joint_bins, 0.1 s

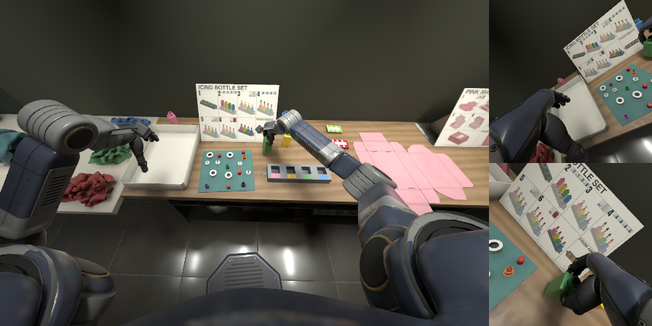R joints 31 58 -73 64 40 -54 24, 656 -164 112, 0 0 -100, 99 16 0, 34, tips 15 23 124, 24 72 126, 6 72 125, -9 40 59, -21 40 53. L joints 66 65 -61 122 55 -98 35, 442 263 318, 0 0 -100, -100 0 0, 96, tips 15 12 123, 21 -106 124, 4 -106 125, -13 -107 122, -28 -104 102. Torso joints 720. Base. Camera 108 -4 711, 57 -4 -82, -7 -100 0

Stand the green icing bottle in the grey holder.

143 124 126 145 124 120 130 53 128 126 129 128 129 129 128 129 128 127 129 128 128 128 128 128 128 128 128 128 128 128 255 128 128 128 128 128 128 128 128 128 128 128 128 128 128 128 128 128 128 128
